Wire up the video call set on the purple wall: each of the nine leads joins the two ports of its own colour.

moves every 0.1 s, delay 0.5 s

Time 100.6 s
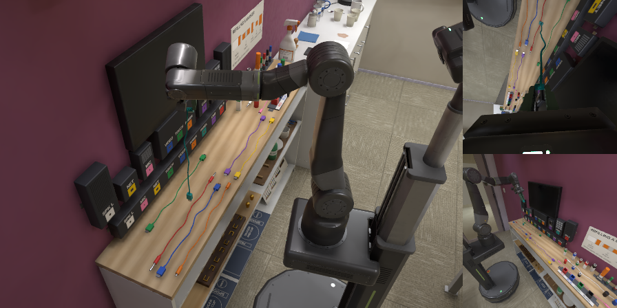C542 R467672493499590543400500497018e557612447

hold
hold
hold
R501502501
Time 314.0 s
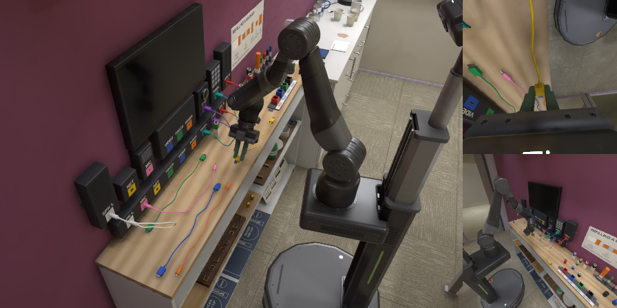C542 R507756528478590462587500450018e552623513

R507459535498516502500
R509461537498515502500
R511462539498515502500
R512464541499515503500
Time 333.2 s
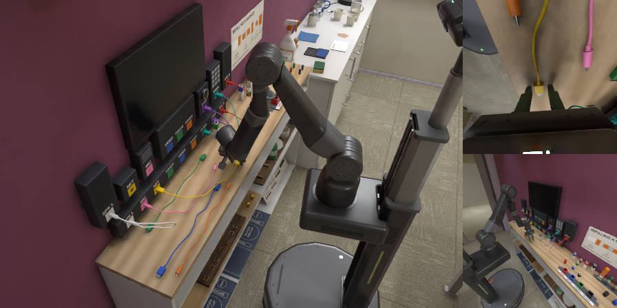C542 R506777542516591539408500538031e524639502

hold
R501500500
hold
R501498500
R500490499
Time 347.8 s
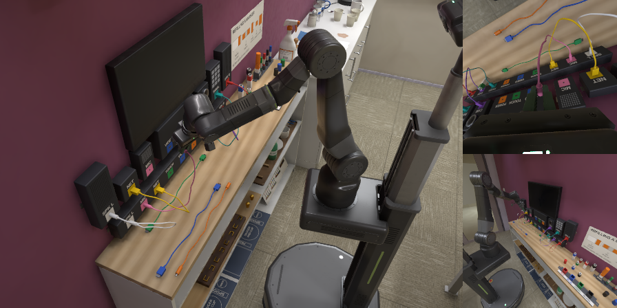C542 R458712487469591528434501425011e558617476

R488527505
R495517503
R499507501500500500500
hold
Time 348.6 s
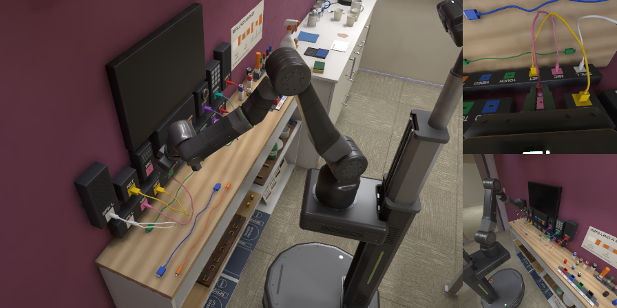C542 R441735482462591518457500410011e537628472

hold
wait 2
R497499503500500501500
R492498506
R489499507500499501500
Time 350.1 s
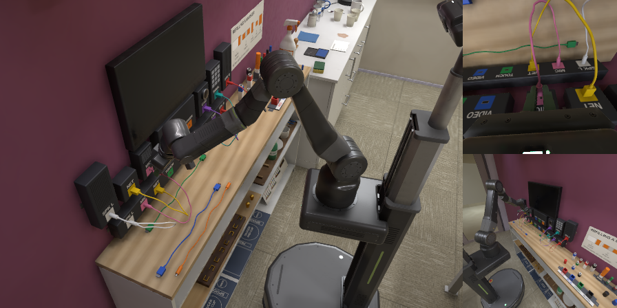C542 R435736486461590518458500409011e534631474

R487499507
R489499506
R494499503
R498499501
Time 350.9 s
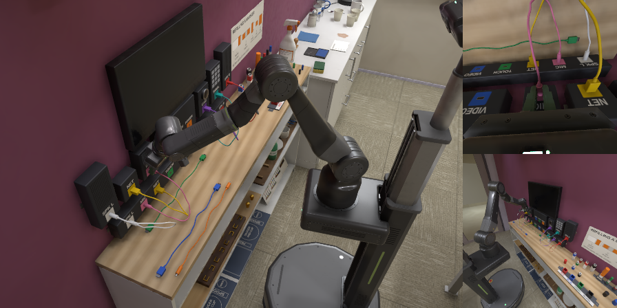C542 R430736488463591518458500409011e529634474

R501499501500500501510
hold
hold
hold
R502497500
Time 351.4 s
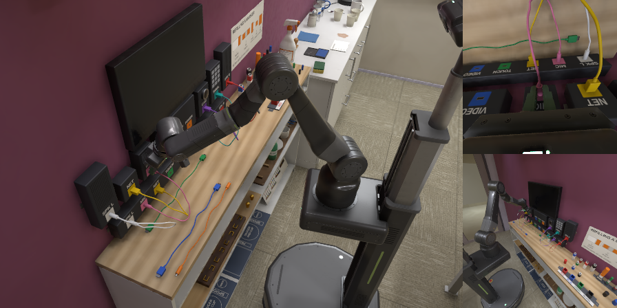C542 R430736488461591518458500409011e530633474

R505489499
R511481498
R521475501500503500500
R531476506500507500516
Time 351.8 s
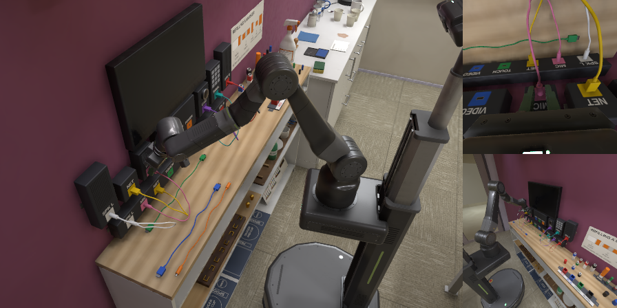C542 R430736488461590518458500409021e530633474

R537491517500512500500
R536509527500516501500
R528519533499519501500
R519520534498519501500
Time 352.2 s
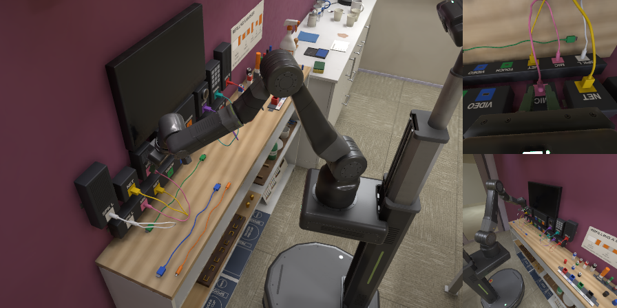C542 R433731487461590518457500410021e534630474

R514520533498518501500
R512520533498518502500
R512520533498519502500
R512520533499519502500
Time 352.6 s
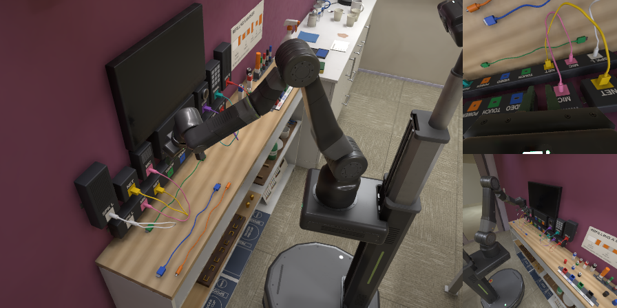C542 R448730495464590525440499420033e543624477

R511519533499518502500
R511520533499518503500
R512520533499519503500
R512520532499519502500
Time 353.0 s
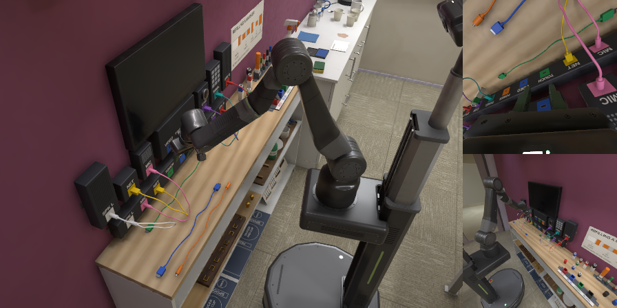C542 R453738510470590531421495439037e540625481

R512519533499518502500
R513520534500517503500
R516523537500516502500
R518524537500513501500
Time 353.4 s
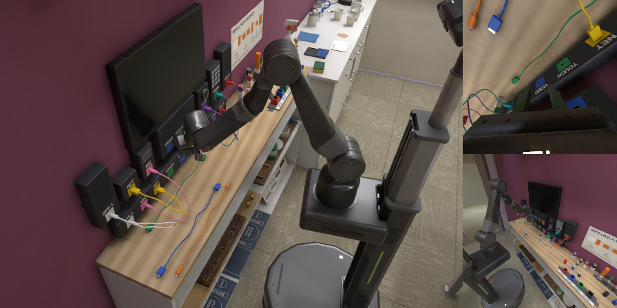C542 R458748524477590537407491464037e535629486

R516520531500509501500
R512513522500506500500
R507506511
hold
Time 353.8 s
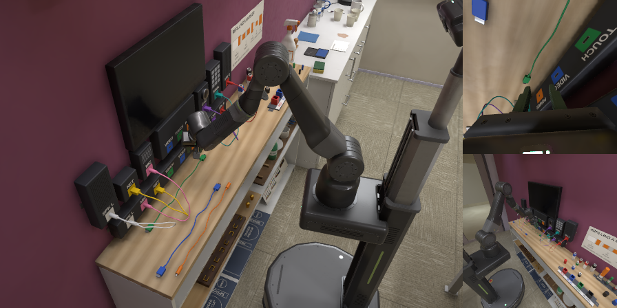C542 R463757538484590541401487490037e529634493

hold
hold
hold
hold
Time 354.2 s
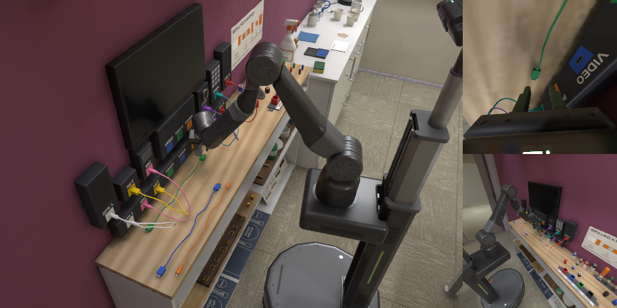C542 R469764550489590542401487502037e525638502

R501500499
R501500498
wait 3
R501507500500501500500
R500516501500502500500
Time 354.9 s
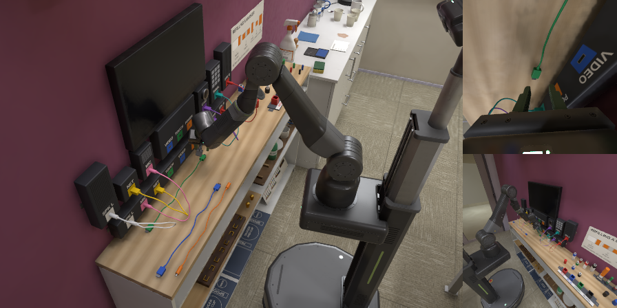C542 R469765550489590543401487502037e525639502

R500521501
R501520500500501500500
R502518500
R501515500
R501508500
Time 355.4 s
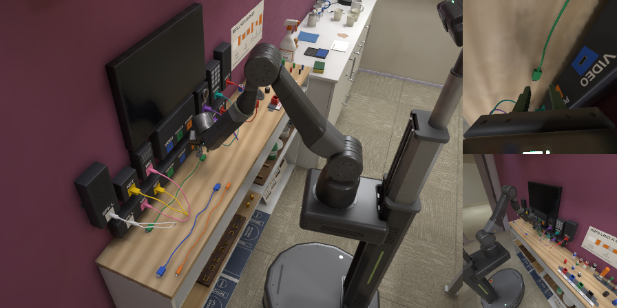C542 R469767550490590543401487503037e524639502

hold
hold
R500499500500500500463
hold
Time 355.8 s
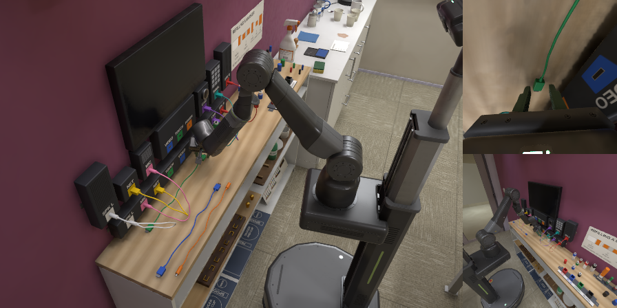C542 R469776551491590543401488505037e519645504

hold
R501500499
hold
hold
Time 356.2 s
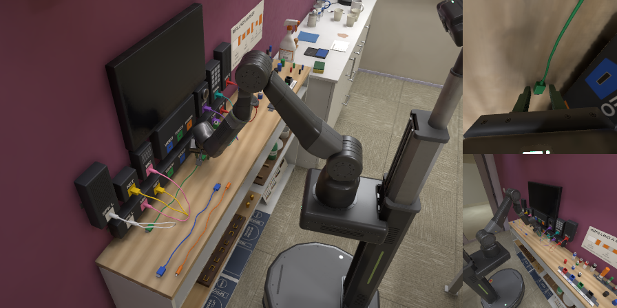C542 R469777551491590543401488504037e517646505

hold
hold
R502498500
R502495499
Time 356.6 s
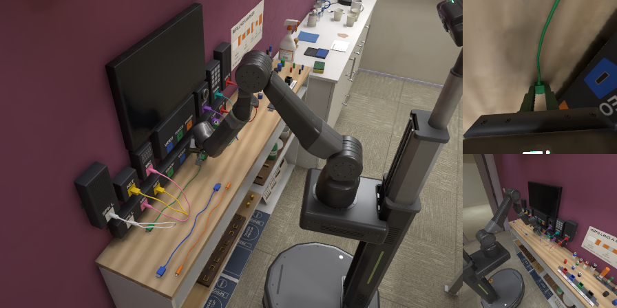C542 R469777551490590543401487504019e517646505

R501488499
R500483497
R500477495500499499500
R500472493501498498500
R499466491500497498500
R498462488500497497500
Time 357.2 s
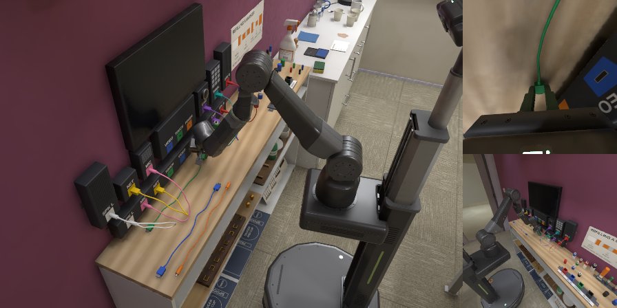C542 R469775550491590543401488505018e518646504

R498456486500497497500
R497452483500496497500
R496450481500494496500
R494450479500493496500
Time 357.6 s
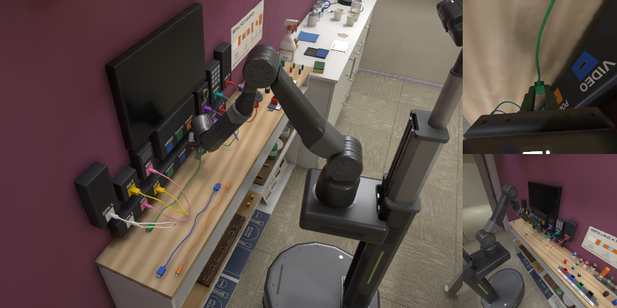C542 R469765548491590543401489502018e523640501

R492450477501493497500
R492450477501492497500
R491451477500492498500
R491453478500492499500
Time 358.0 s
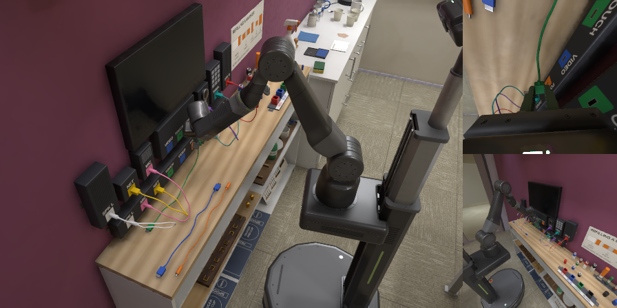C542 R467746542493590542400493496018e533631495

R491454479500492499500
R491456481500492499500
R493458484500492499500
R495460486500493500500
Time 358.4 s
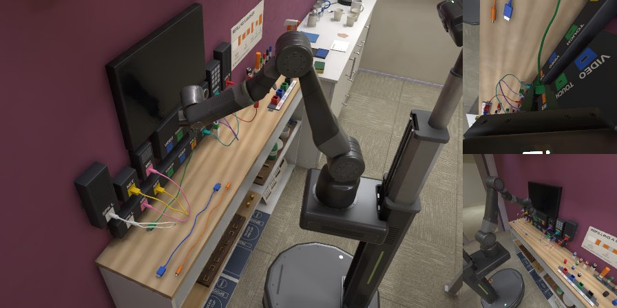C542 R463724532492590542401498485018e543624489

R497462488500494500500
R499463490500494500500
R500464492500495500500
R502463495500496500500
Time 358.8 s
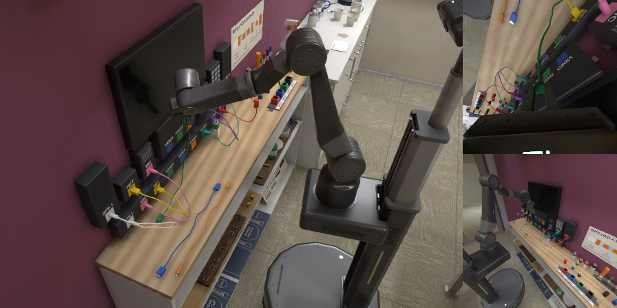C542 R459705523488590541404500473018e550620485

R504463498500496500500
R505463501500496500500
R506464503500495500500
R508466505500493500500
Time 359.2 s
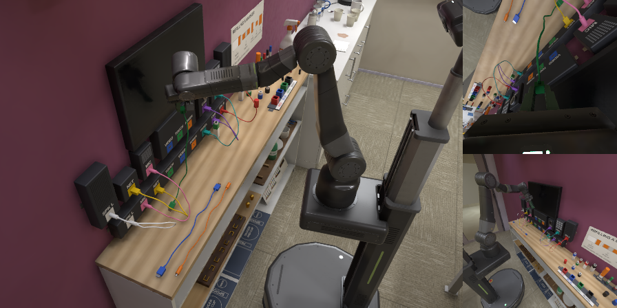C542 R457689518485590540407500464018e555618484

R510470508500491500500
R511472510500490500500
R512477513500488500500
R514481515500486500500
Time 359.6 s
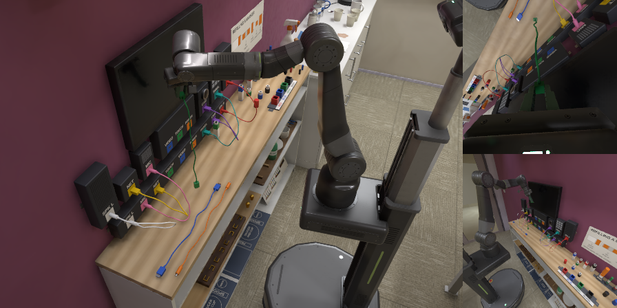C542 R458673517482590539409500458018e560616483

R516486517501484500500
R517491518501483501500
R518496518500482500500
R519498519500482500500
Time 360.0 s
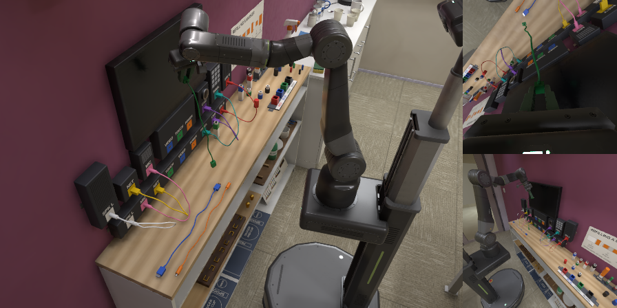C542 R462661521477591536416500446018e565615485

R519499519500482500500
R519499519500481500500
R518500519500481499500
R519499519500481500500
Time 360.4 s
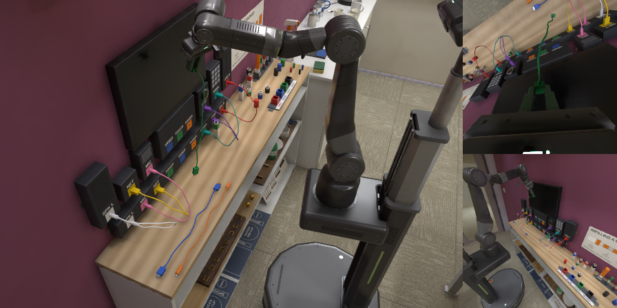C542 R468656528468590530432500427018e574612487

R519499518500481500500
R519499518501481500500
R519500519501481499500
R519500519500482499500
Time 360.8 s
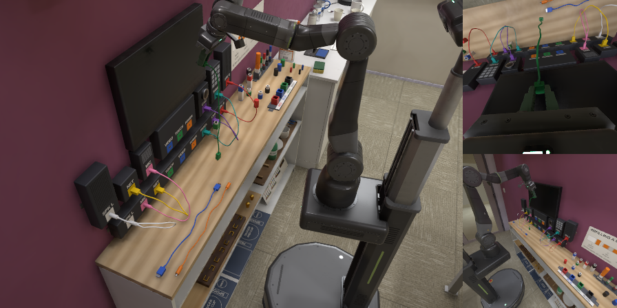C542 R476656537462590519455500411018e582611488

R519500519500482500500
R519499518500481500500
R520499518500481499500
R520500518501481499500
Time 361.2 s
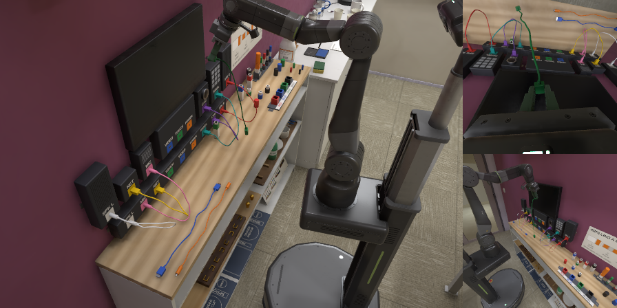C542 R484656545458590508482500402018e586611489

R519500518501481500500
R519500517500482500500
R517500516500484500500
R515500514500486500500
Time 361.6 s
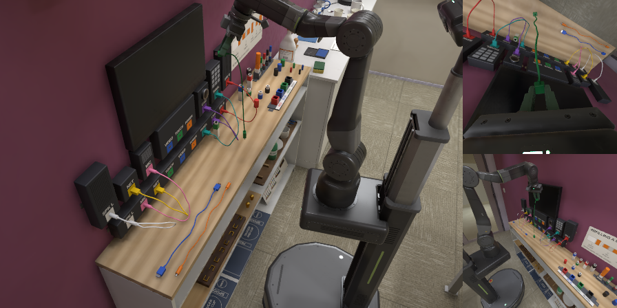C542 R492655553457590496509500400018e586611491

R514499511500487499500
R512499509500489499500
R509499508500492500500
R507500506500494500500
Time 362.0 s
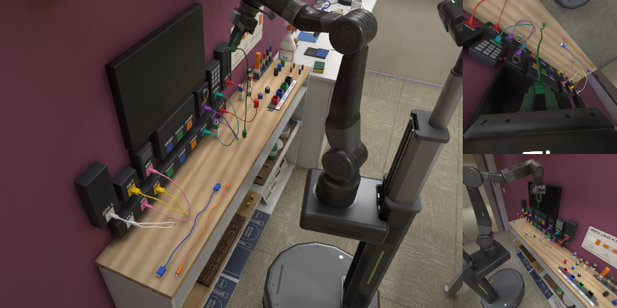C542 R501656561460590485536500407018e583611496

R505500503500495500500
R504499501501497500500
hold
hold
